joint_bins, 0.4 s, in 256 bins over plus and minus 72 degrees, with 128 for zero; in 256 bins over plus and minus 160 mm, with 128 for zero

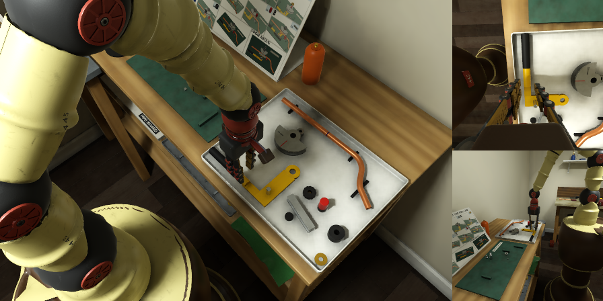R joints 6 0 39 116 0 25 -86, 412 -41 80, -1 0 -100, 98 -18 -1, 32. Torso joints 266. Camera 68 -328 943, 36 35 -86, 61 -79 -7

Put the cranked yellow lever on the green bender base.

128 133 132 125 128 121 128 62 128
